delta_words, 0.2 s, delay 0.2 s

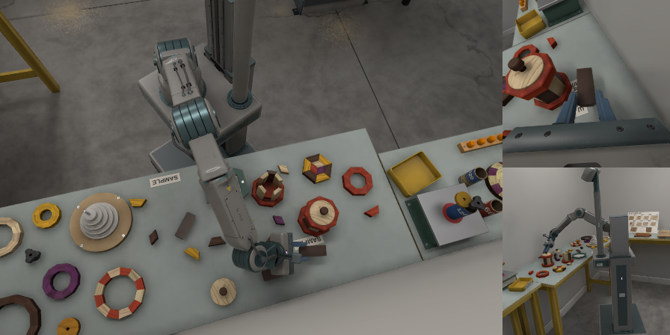R 218 1013 134, 74 66 14, 3 17 -98, 31. Base. Camera 1097, 6 93 37, 100 -6 0

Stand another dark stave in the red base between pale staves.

R left 49 up 25 away 46 tipaway 22 cw 24 tipleft 20 close 13 B500500500
